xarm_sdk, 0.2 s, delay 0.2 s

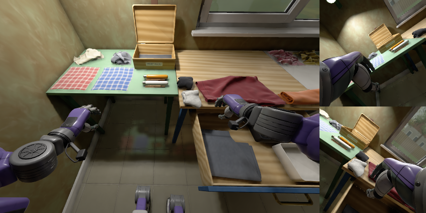R 445 -269 901, 26 0 -97, 97 0 26, 38, tips 15 20 124, 21 74 125, 4 73 125, -12 74 121. L 401 275 895, 46 0 -89, -89 0 -46, 40, tips 15 -20 124, 21 -75 125, 4 -74 125, -13 -75 121. Base. Head 0 53. Camera 168 1 1296, 60 0 -80, 0 -100 0
right.set_servo_cartesian([444.8, -269.4, 901.4, 165.1, 0.1, 90.0])
right.set_gripper_position(337)
right.move_thumb(14.6, 20.4, 123.9)
right.move_index(20.8, 73.6, 125.0)
right.move_middle(4.3, 73.5, 125.0)
right.move_ring(-12.4, 73.7, 121.4)
left.set_servo_cartesian([401.0, 275.0, 894.6, -152.3, -0.2, -90.2])
left.set_gripper_position(353)
left.move_thumb(15.2, -19.6, 124.1)
left.move_index(20.6, -74.6, 125.2)
left.move_middle(3.6, -74.3, 125.1)
left.move_ring(-12.7, -75.0, 121.2)
base.move(0.0, 0.0, 0.0)
head.move(0.0, 52.7)

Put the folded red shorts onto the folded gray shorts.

right.set_servo_cartesian([441.5, -269.9, 903.1, 164.8, 0.0, 89.9])
right.set_gripper_position(340)
right.move_thumb(14.5, 20.2, 123.7)
right.move_middle(3.4, 74.1, 125.1)
left.set_servo_cartesian([397.7, 274.4, 896.4, -152.0, -0.2, -90.2])
left.set_gripper_position(352)
left.move_thumb(15.1, -19.7, 124.1)
left.move_index(20.6, -74.4, 125.2)
base.move(24.7, 19.7, -4.6)
head.move(0.0, 52.6)
